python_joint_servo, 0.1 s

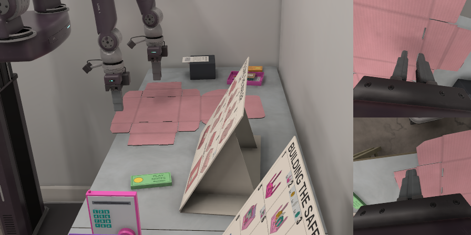R joints 2 31 45 100 0 3 -2, 358 -199 105, 0 0 -100, -1 100 0, 0. L joints -13 49 24 87 1 19 12, 456 98 103, 0 0 -100, 0 100 0, 21. Torso joints 812. Base. Camera 646 -1506 666, -7 91 -42, 100 5 -5
right.servo_j([0.032, 0.539, 0.787, 1.750, -0.005, 0.061, -0.033])
right.gripper.move(0.000)
left.servo_j([-0.223, 0.860, 0.426, 1.519, 0.009, 0.333, 0.214])
left.gripper.move(0.021)
torso.move(0.812)
base.move(0.000, 0.000, 0.000)

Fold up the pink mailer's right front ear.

right.servo_j([0.030, 0.637, 0.807, 1.675, -0.009, 0.015, -0.028])
left.servo_j([-0.205, 0.960, 0.439, 1.448, 0.008, 0.284, 0.196])
left.gripper.move(0.046)
